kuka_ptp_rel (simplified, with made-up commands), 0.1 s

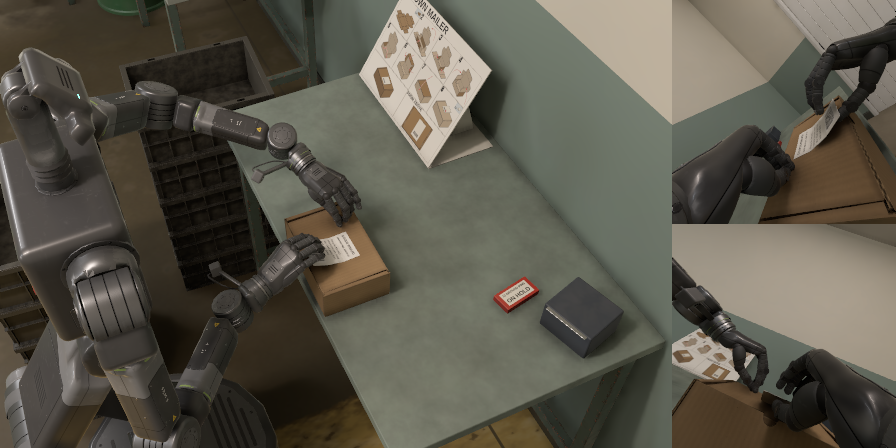R joints -2 17 -47 104 -99 -34 115, 420 4 107, 83 34 -44, 47 0 88, 15, tips 15 32 124, 21 62 125, 4 62 125, -12 63 122, -27 64 109. L joints 50 39 -69 80 -51 32 97, 518 64 90, 25 -48 -84, -22 82 -53, 0, tips 13 -48 121, 22 -52 126, 4 -52 126, -12 -51 122, -28 -81 109. Torso joints 354. Base. Camera 71 -1004 1415, 25 60 -76, 91 -41 -3

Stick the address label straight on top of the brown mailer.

R: PTP_REL {A1 0.02, A2 0.07, A3 -0.02, A4 -0.04, A5 -0.05, A6 -0.04, A7 0.13}
R: GRIP(11.4)
R: SET_thumb({thumb_x -0.2, thumb_y 2.6, thumb_z -0.1})
R: SET_index({index_x 0.0, index_y -3.4, index_z -0.1})
R: SET_middle({middle_x 0.0, middle_y -3.9, middle_z 0.0})
R: SET_ring({ring_x -1.0, ring_y -5.0, ring_z 0.0})
R: SET_little({little_x -0.1, little_y -5.1, little_z 0.0})
L: PTP_REL {A1 -0.08, A2 -0.02, A3 0.00, A4 0.02, A5 -0.01, A6 -0.06, A7 -0.05}
L: SET_thumb({thumb_x 0.0, thumb_y -4.5, thumb_z -1.2})
L: SET_index({index_x -0.1, index_y 2.6, index_z -0.8})
